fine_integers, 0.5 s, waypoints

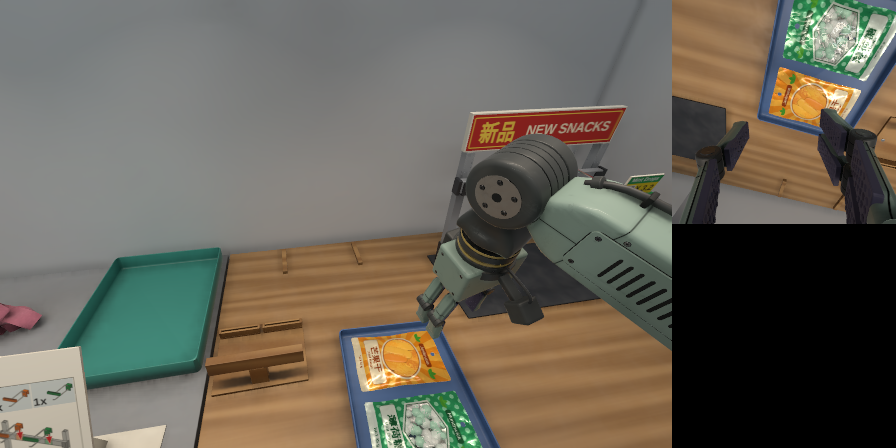R 581 -111 990, 24 1 -97, -50 86 -11, 68. Base. Head 9 33. Camera 243 14 1350, 83 12 -55, 15 -99 0
58130,-11066,98971,-7667,28020,-811,6808,0,0,0,1495,5806

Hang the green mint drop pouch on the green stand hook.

49133,-8506,87379,-4176,31187,220,6810,2,0,0,1523,5802
